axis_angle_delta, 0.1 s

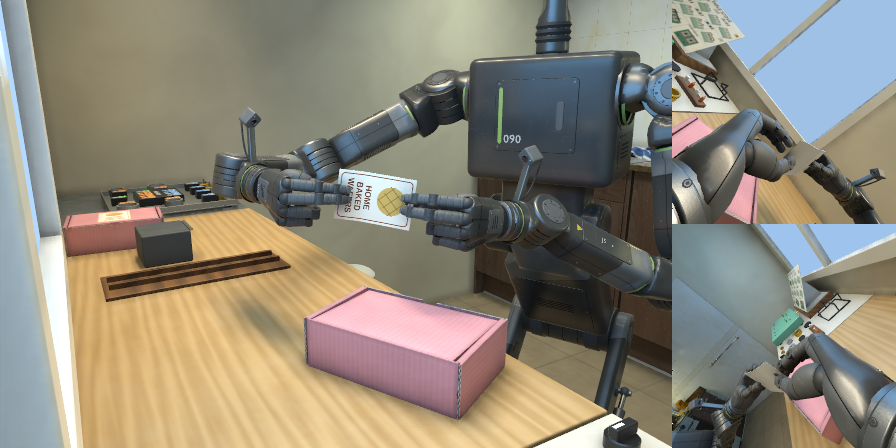R 525 -117 1071, -54 83 -14, 84 54 -1, 0, tips 15 40 124, 23 51 125, 8 50 125, -10 42 56, -22 42 51. L 481 -25 1059, 47 -88 9, -86 -48 -14, 12, tips 15 -32 124, 23 -59 125, 6 -59 125, -10 -42 59, -22 -41 53. Base. Camera 1127 376 1223, -74 -62 -24, -64 77 -3

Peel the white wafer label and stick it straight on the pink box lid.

right thumb: 0.2 2.1 -0.9; index: -0.2 -0.9 -0.4; middle: -0.3 -1.1 -0.6; ring: 0.0 -0.1 0.0; little: 0.1 -0.1 0.0
left position: 0.3 0.0 0.1; rotation: 0.05 -0.13 -0.99 9.6; gripper: 2.8; thumb: -0.1 1.1 -0.1; index: 0.0 -1.0 0.0; middle: 0.0 -1.0 0.0; ring: 0.0 0.1 0.5; little: 0.1 0.2 0.3
base: 0.0 0.0 0.0
